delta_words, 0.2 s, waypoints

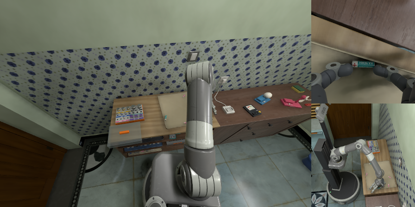R 447 784 592, 21 98 3, 43 -6 -90, 40, tips 0 -33 158, 30 117 163, 0 31 160, -30 117 164. Base. Camera 1652, 0 78 63, 100 0 0

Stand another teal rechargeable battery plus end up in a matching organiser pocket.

R left 21 near 6 tipaway 0 close 15t500502499i500494504m500496498r500495503 B500500500
